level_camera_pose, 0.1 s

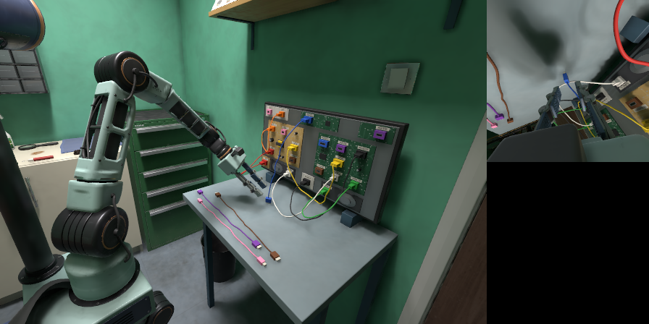R 71 415 775, 71 70 -9, 39 -27 88, 37. Base. Camera 488, 1 37 93, 100 -2 0
R518604444571570491539473588037 B500500500

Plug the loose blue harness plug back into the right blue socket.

R519606445572569491534475591037
